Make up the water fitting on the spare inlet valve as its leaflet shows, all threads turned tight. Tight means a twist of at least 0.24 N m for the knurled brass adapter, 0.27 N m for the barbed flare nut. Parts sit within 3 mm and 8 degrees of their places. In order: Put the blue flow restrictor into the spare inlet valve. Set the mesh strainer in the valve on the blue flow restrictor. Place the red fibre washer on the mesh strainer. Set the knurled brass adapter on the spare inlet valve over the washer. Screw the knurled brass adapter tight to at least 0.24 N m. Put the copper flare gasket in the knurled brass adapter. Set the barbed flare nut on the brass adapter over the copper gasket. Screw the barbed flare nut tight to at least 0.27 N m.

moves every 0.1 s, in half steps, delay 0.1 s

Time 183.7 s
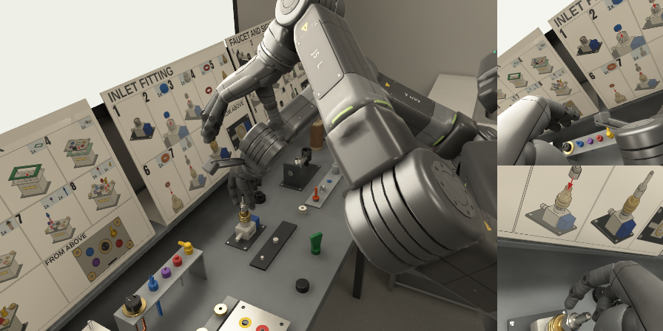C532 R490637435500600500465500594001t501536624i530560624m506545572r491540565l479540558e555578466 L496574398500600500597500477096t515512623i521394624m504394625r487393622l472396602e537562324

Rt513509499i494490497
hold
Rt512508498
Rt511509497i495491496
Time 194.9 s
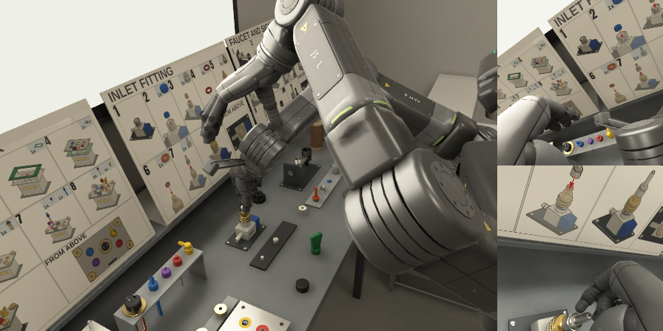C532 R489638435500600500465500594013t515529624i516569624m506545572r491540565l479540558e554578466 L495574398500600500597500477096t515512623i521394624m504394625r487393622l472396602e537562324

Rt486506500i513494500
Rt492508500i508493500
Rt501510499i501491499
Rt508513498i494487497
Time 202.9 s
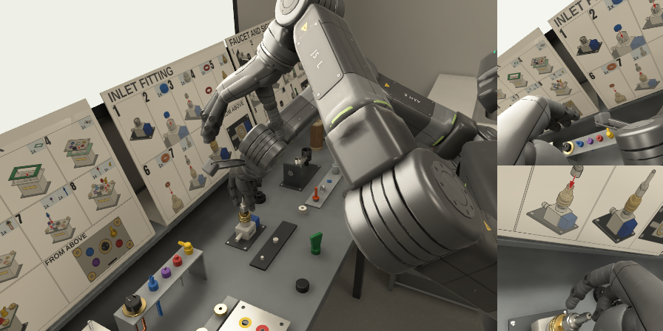C532 R489638435500600500465500594005t500534624i530563624m506545572r491540565l479540558e554578466 L496574398500600500597500477096t515512623i521394624m504394625r487393622l472396602e537562324

Rt507510499i496491498
Rt512513498i493487496
Rt513509499
Rt512507499i496492497
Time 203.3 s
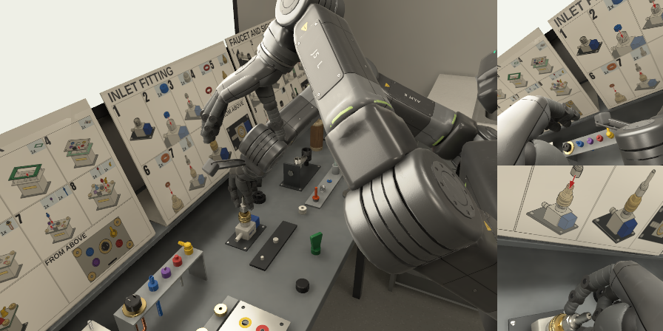C532 R490638435500600500465500594000t504540624i527557624m506545572r491540565l479540558e554578466 L496574398500600500597500477096t515512623i521394624m504394625r487393622l472396602e537562324

hold
hold
hold
hold
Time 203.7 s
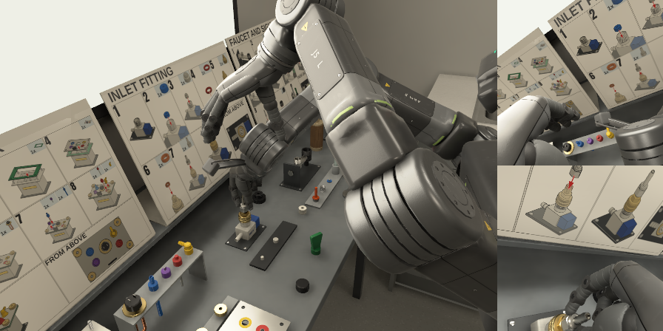C532 R490638435500600500465500594000t505539624i526557624m506545572r491540565l479540558e554578466 L496574398500600500597500477096t515512623i521394624m504394625r487393622l472396602e537562324

hold
Ri496492497
hold
Rt508512497i496490496
Rt504508498i499494497
Rt498500500i503501500
Rt495496500i505504501
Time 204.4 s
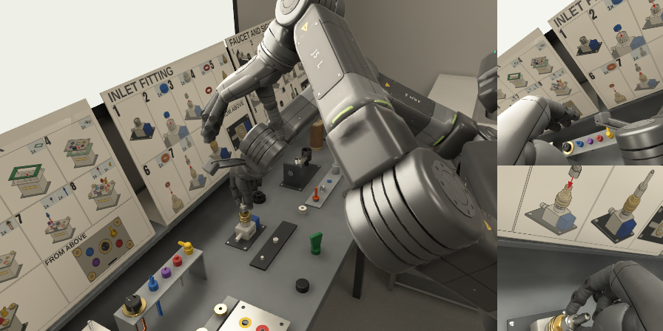C532 R490638435500600500465500594000t504539624i526558624m506545572r491540565l479540558e554578466 L496574398500600500597500477096t515512623i521394624m504394625r487393622l472396602e537562324

Rt498495500i502506501
Rt504493500i497507500
Rt510493500i490507500
Rt512494500i488505500
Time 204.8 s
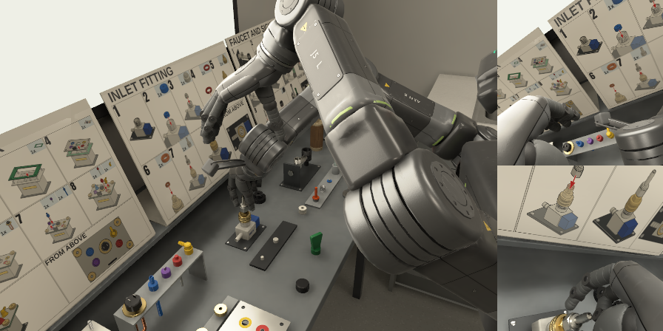C532 R489638435500600500465500594007t505533624i526565624m506545572r491540565l479540558e554578466 L495574398500600500597500477096t515512623i521394624m504394625r487393622l472396602e537562324

Rt499501500i501499500
Rt502498501i498499501m500499501r500500501
Rt504497500i497499501m500499502l500500501
hold
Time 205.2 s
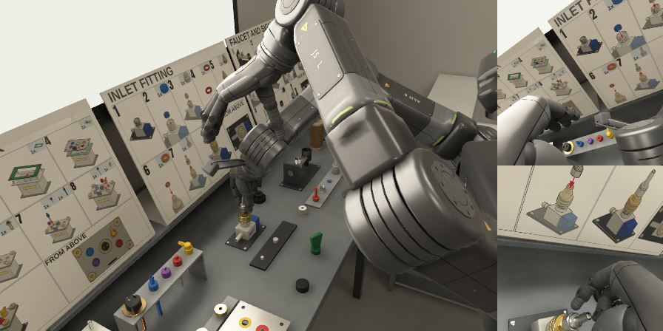C532 R489638435500600500465500594011t511529625i520568625m506544573r491540565l479540558e554578466 L496574398500600500597500477096t515512623i521394624m504394625r487393622l472396602e537562324

R503498500500490500500t503497500i497501500e506494506
R503498500500476500500i498501500e511492517
R501498501500450500500
R503498500500424500500t500499500
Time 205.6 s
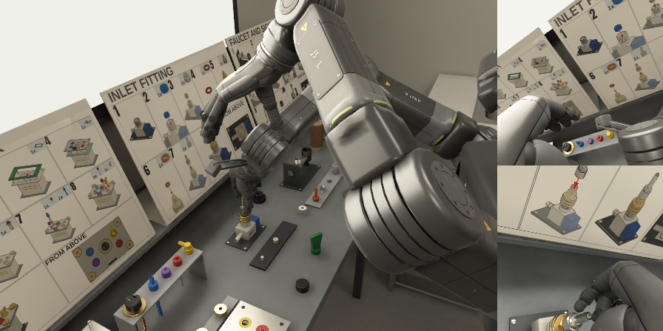C532 R489638435500600501455499589015t515526625i516568626m506544574r491540565l478540559e556577469 L496574398500600500597500477096t515512623i521394624m504394625r487393622l472396602e537562324

R501498501499406501500
R504498502497400500500
R503498500499398499500
R503498500500400500500e540530577
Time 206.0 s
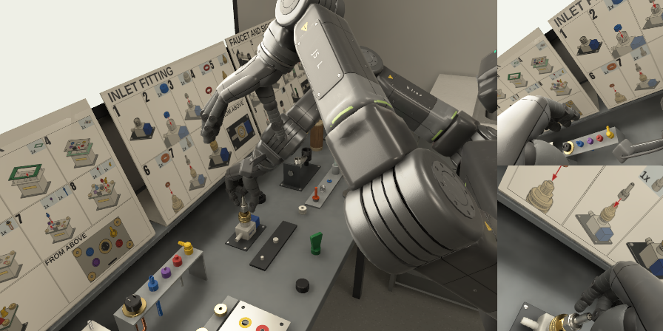C532 R490638435500600500411500545016t515525625i515568626m506544574r491540565l478540559e564580486 L496574398500600500597500477096t515512623i521394624m504394625r487393622l472396602e537562324

R501498499499400501500
R503498500499398501500
R501498501494416500500
R498500504489444497500
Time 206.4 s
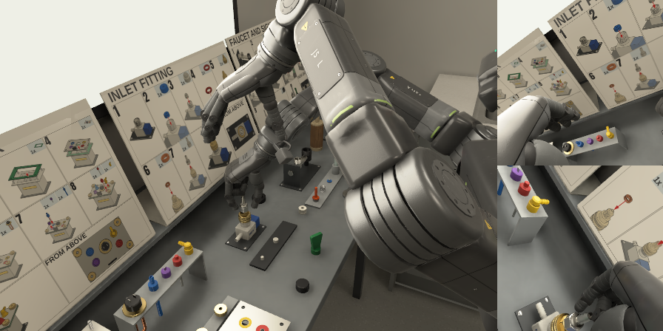C532 R490638435500600500402500478016t515525625i515568626m506544574r491540565l478540559e569588498 L496574398500600500597500477096t515512623i521394624m504394625r487393622l472396602e537562324

R497502503486464494500
R499502501485472493500
R500502500486476494500
R500502497487478495500e491540505
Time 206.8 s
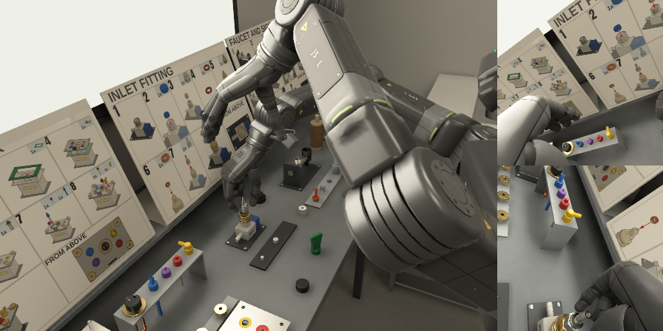C532 R489638435505599491411501454016t515525625i515568626m506544574r491540565l478540559e569595500 L496574398500600500597500477096t515512623i521394624m504394625r487393622l472396602e537562324

R500500497490482495500e480578502
R501500501e482580501
Re493546501
R503498500500500500500
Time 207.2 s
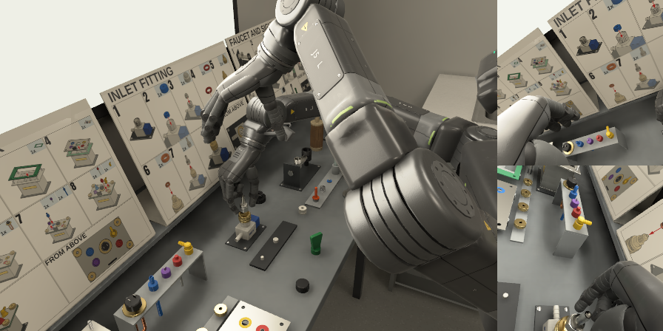C532 R489639435509599486416500446016t515525625i515568626m506544574r491540565l478540559e567607501 L495574398500600500597500477096t515512623i521394624m504394625r487393622l472396602e537562324

hold
hold
hold
hold
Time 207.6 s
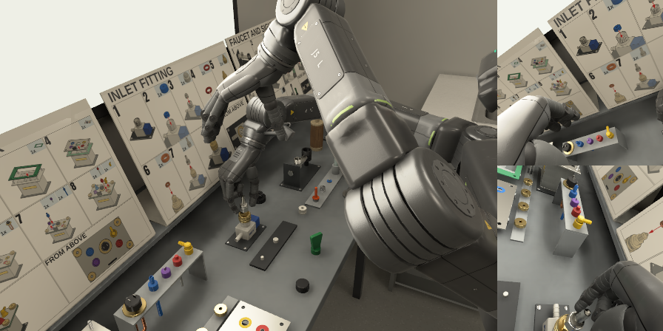C532 R489639435509599486416500446016t515525625i515568626m506544574r491540565l478540559e567607501 L496574398500600500597500477096t515512623i521394624m504394625r487393622l472396602e537562324

R500498497
hold
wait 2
Rt500505500i500495500
Rt500506500i500494500
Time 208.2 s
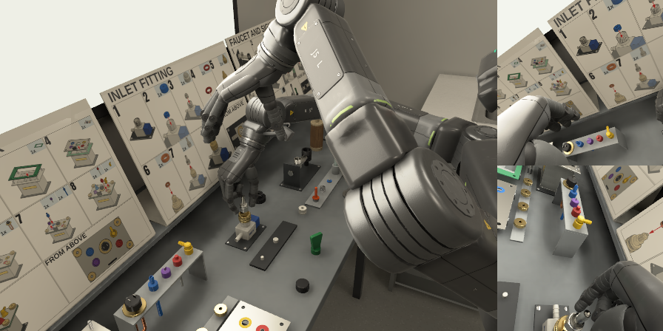C532 R489639435509599486416500446016t515525625i515568626m506544574r491540565l478540559e566607501 L496574398500600500597500477096t515512623i521394624m504394625r487393622l472396602e537562324

Rt500506500i500493500
Rt500505500i501493500
hold
Rt500505498i501494498
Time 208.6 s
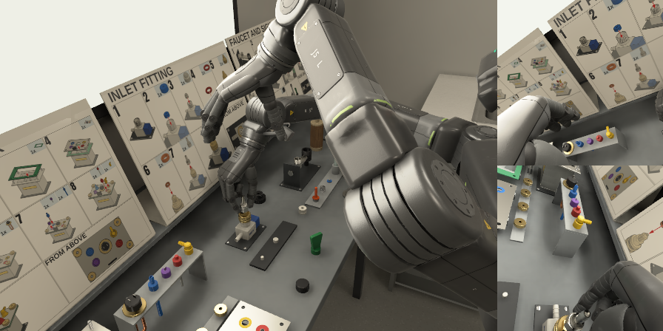C532 R489639435509599486416500446007t515531625i516562626m506544574r491540565l478540559e566607501 L496574398500600500597500477096t515512623i521394624m504394625r487393622l472396602e537562324

Rt501510497i501490496m500500497r499500498l501500498
R503498497t501514495i502486494r500500497
R503496497500504500500m500500497r500500497l501500497
R503496497500516500500i502487496m500500497r500500497
R503496500499528501500m500500497r500500497l500500498
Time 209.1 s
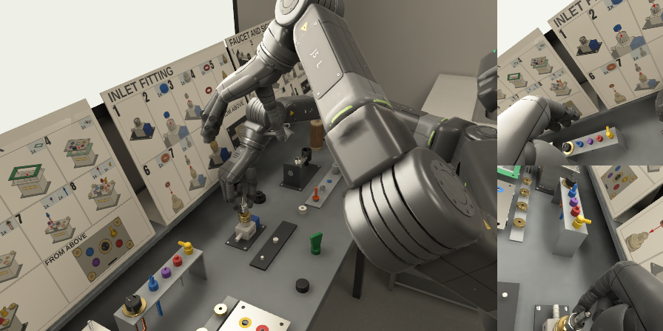C532 R489639435509599486414500449005t514532624i516561625m506544570r490540562l479540556e567606501 L495574398500600500597500477096t515512623i521394624m504394625r487393622l472396602e537562324

R503496500499534501500m500500497r500500497l500500498
R503496500500532500500
R501496499500520500500t504512497m500500497r500501497l500501498
hold
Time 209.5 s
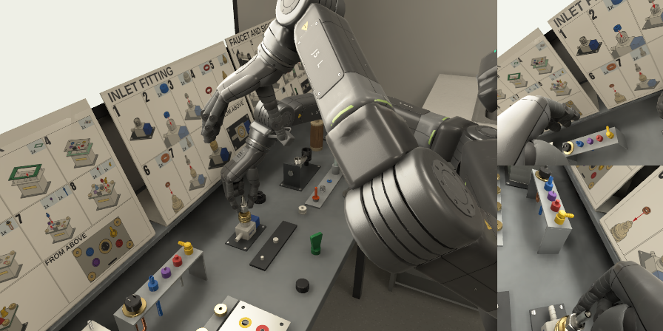C532 R489639435505599484406500467005t513532624i516561626m506544567r491540559l479540554e568604502 L496574398500600500597500477096t515512623i521394624m504394625r487393622l472396602e537562324

Rm500500497l500501498
Rt505513496i502488496m500500497r499501499l500501498
hold
hold
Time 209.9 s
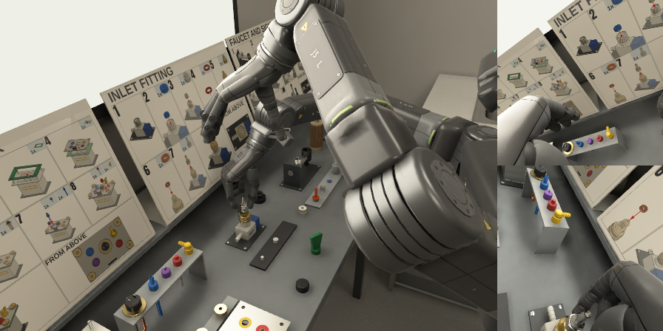C532 R489639435505599484406500467005t513532624i516561626m507544563r490542557l478542551e568604502 L496574398500600500597500477096t515512623i521394624m504394625r487393622l472396602e537562324

R503496500t505513496m500501499r500501499
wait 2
R503494500500502500500
R503494500500504500500t506522492i503478491m500500501r500501501l500500501
R503494500500506500500t507534484i506467482
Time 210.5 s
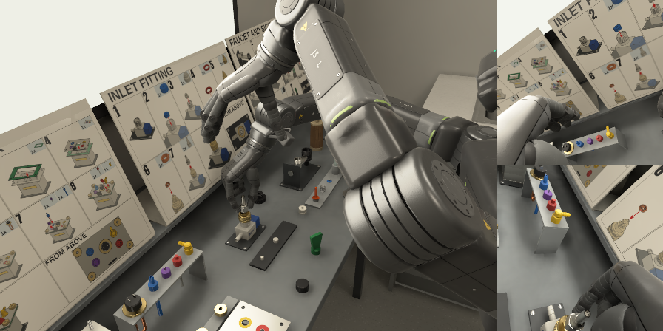C532 R489639435505599484405500468005t514532624i515561626m507545563r490542556l478542551e568604502 L495574398500600500597500477096t515512623i521394624m504394625r487393622l472396602e537562324

R503494500500508500500t508538481i508463479r500501500
R503494500500514500500l500500499
R504494499501522501500
R504494499501528501500m500500499r500500499
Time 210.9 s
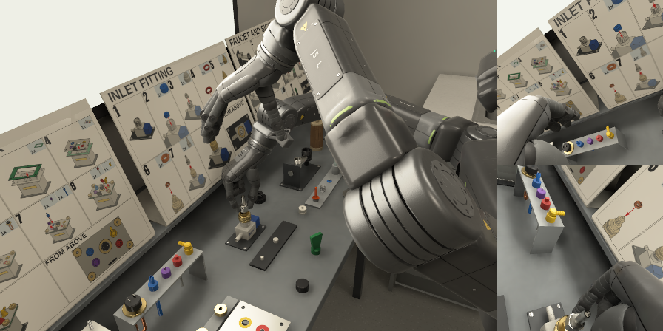C532 R489639435504599483403500477004t513533624i516560625m507545563r490543557l478542551e569603502 L496574398500600500597500477096t515512623i521394624m504394625r487393622l472396602e537562324

R503494500501528499500t510538480
R503494500501528499500
R503494500500528500500
R503496500500528500500
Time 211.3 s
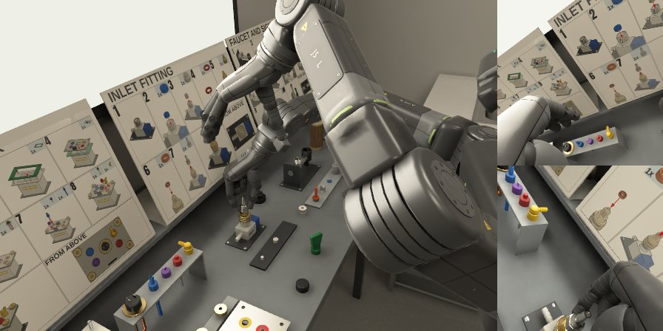C532 R489639435501599483400500496004t512533624i516560625m507545563r490543556l478542551e568601501 L496574398500600500597500477096t515512623i521394624m504394625r487393622l472396602e537562324

R503494500500528500500
R503494500500528500500
R503494500500528500500
R503494500500528500500t513538480
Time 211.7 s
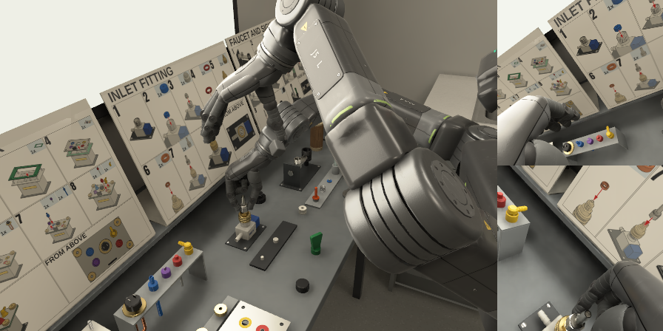C532 R489639435498599483401500514004t511534623i516560625m507545562r490543556l478542551e567599500 L496574398500600500597500477096t515512623i521394624m504394625r487393622l472396602e537562324

R504496502503528500500
R504496502503528500500
R504494502500528500500
R504494502500528500500
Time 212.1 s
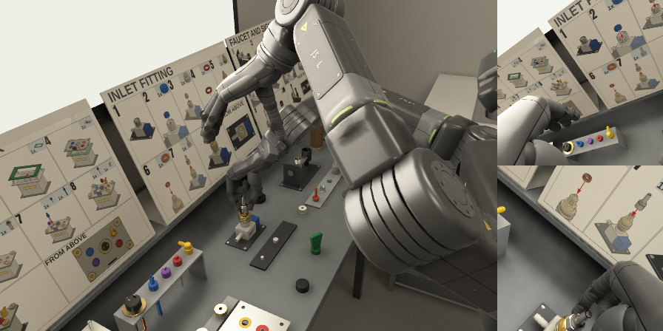C532 R489639435495599484405500533004t511534623i517560625m507545562r490543556l478542551e565597497 L495574398500600500597500477096t515512623i521394624m504394625r487393622l472396602e537562324

R504494502500528500500t515538480
R504494502500522500500
R504496502500516500500
R504496502501512499500
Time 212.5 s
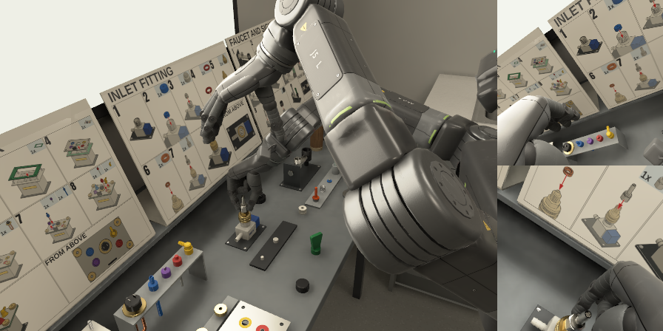C532 R489639435492599485411500546004t510534623i517560625m507545562r490543556l478542551e563596495 L495574398500600500597500477096t515512623i521394624m504394625r487393622l472396602e537562324

R504494502501510499500t517538480
R504494502500510500500
R504494502500510500500
R504494502500510500500
